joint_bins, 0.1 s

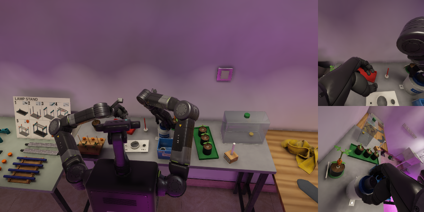R joints 138 10 -122 82 -60 111 -20, 485 -129 139, 1 0 -100, -27 -96 0, 63, tips 15 8 125, 21 86 126, 4 86 125, -12 86 122, -27 88 110. L joints 107 40 -56 126 74 -102 109, 446 89 224, 17 -47 -87, -94 -35 0, 31, tips 15 -24 124, 23 -70 126, 6 -70 125, -10 -40 66, -21 -39 60. Torso joints 184. Base. Camera -469 -251 1089, 76 12 -64, 11 -99 -5

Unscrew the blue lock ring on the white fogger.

127 125 117 115 151 129 156 167 128 128 128 128 128 128 128 128 128 128 128 128 128 128 128 128 128 128 128 128 128 128 83 128 128 128 128 128 128 128 128 128 128 128 128 128 128 128 128 128 128 128
